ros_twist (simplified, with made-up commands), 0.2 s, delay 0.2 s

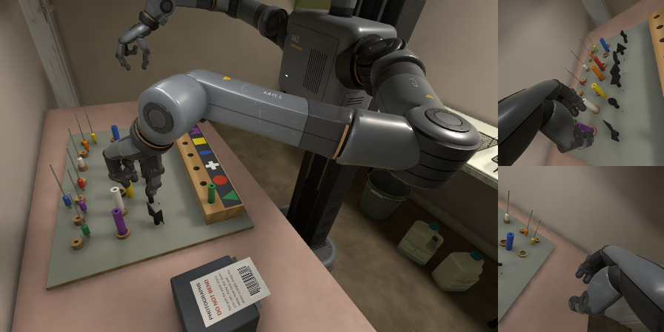R 558 -368 1021, 0 1 -100, 99 -10 0, 34, tips 16 21 123, 26 72 124, 6 73 125, -13 40 67. L 620 189 964, 4 3 -100, -63 78 0, 39, tips 17 -19 123, 26 -74 125, 6 -75 125, -13 -40 66. Base. Camera 621 606 1315, -40 -69 -60, -90 43 10

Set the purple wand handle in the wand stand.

right_twist: {linear: {x: 0.000, y: 0.000, z: 0.000}, angular: {x: 0.00, y: 0.00, z: 0.00}}
right_gripper: {position: 0.035}
right_thumb: {thumb_x: 0.000, thumb_y: 0.000, thumb_z: 0.000}
right_index: {index_x: 0.000, index_y: 0.000, index_z: 0.000}
right_middle: {middle_x: 0.000, middle_y: 0.000, middle_z: 0.000}
right_ring: {ring_x: 0.000, ring_y: 0.000, ring_z: 0.000}
left_twist: {linear: {x: 0.057, y: -0.001, z: -0.076}, angular: {x: -0.05, y: 0.04, z: 0.12}}
left_gripper: {position: 0.039}
left_thumb: {thumb_x: 0.000, thumb_y: 0.000, thumb_z: 0.000}
left_index: {index_x: 0.000, index_y: 0.000, index_z: 0.000}
left_middle: {middle_x: 0.000, middle_y: 0.000, middle_z: 0.000}
left_ring: {ring_x: 0.000, ring_y: 0.000, ring_z: 0.000}
cmd_vel: {linear: {x: 0.000, y: 0.000}, angular: {z: 0.00}}
